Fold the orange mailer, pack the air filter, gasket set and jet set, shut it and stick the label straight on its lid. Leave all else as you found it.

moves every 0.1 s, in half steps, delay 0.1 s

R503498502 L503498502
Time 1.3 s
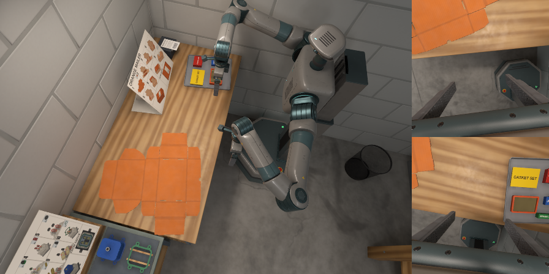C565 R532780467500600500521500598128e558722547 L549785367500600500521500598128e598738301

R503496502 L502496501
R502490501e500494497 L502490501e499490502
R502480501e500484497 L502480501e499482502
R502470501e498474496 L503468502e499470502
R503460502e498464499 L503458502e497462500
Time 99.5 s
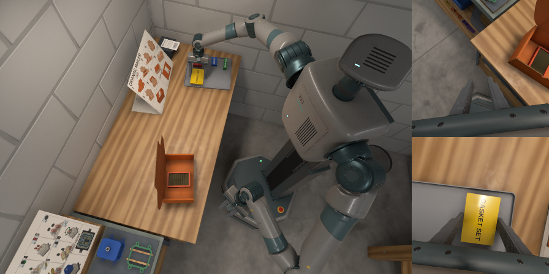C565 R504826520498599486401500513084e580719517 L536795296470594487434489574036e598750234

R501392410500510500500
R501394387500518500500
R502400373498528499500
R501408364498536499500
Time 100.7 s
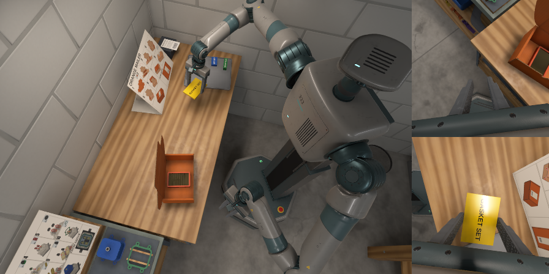C565 R500790466492599490420500560084e572701522 L536795296470594487434489574036e598750234

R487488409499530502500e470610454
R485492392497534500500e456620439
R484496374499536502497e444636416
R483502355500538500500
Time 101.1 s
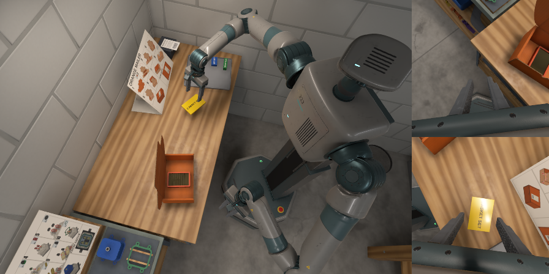C565 R498788449490599491435500576082e564722512 L536795296470594487434489574036e598750234

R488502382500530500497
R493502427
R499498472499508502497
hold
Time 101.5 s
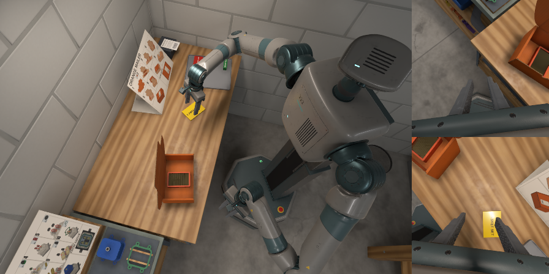C565 R495789432489599493447500585073e557736501 L535795296470595487434489574036e598750234

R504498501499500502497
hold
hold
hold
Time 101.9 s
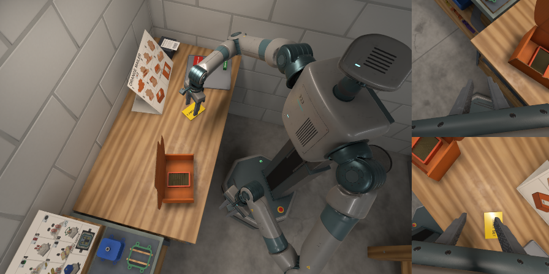C565 R495789432488599493448500585070e557736501 L536795296470594487434489574036e598750234

R506530528500494500510
R510564559500488500522
R512592583500482500500
R511600587500480500504
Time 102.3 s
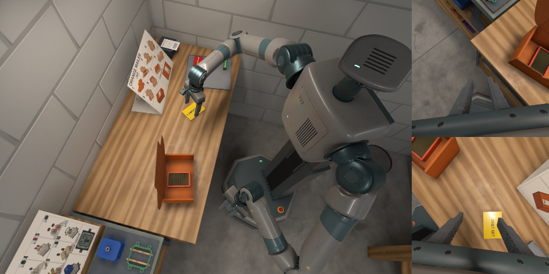C565 R496793435489599492445500584092e560734503 L536795296470595487434489574036e598750234

R510598579500480500500
R507594569502484501500
R506588558502486501500
R507580550500488503500
